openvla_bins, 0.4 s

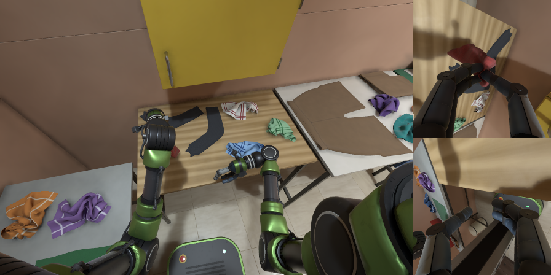R 64 187 815, -65 56 52, 72 25 64, 34, tips 0 -26 145, 12 25 147, -12 25 146. L -193 -43 728, -18 10 98, -30 -95 5, 0, tips 0 6 142, 12 -7 144, -12 -6 144. Base. Head -9 54. Camera 1622, 0 -58 -81

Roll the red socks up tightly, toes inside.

128 128 128 128 128 128 69 128 128 128 128 128 128 128 128 128 123 103 120 142 127 134 0 128 128 128 128 128 128 128 128 128 128 128 128 128 128
